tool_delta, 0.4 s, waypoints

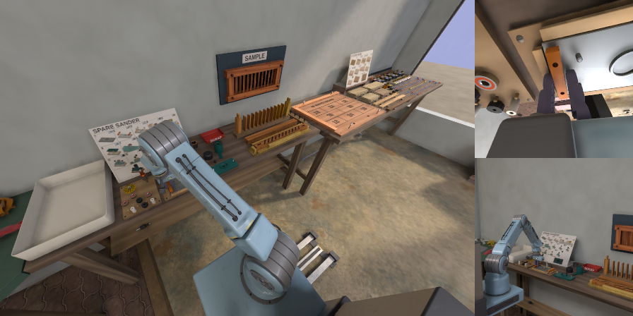R -358 670 483, 0 100 0, 85 0 53, 16. Base. Camera 688, 0 70 72, 100 0 0

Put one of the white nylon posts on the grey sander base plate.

R500499496501501500507 B500500500
